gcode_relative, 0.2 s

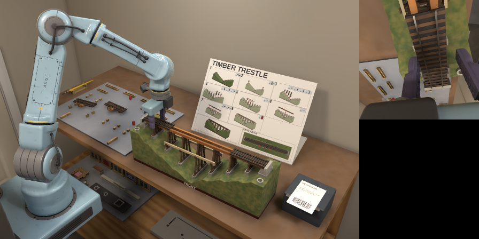R 445 -168 169, 0 0 -100, -100 -5 0, 46. Base. Camera -320 -878 851, 64 53 -55, 63 -78 -2

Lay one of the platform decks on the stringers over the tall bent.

G91 G1 X2.0 Y1.6 Z11.1
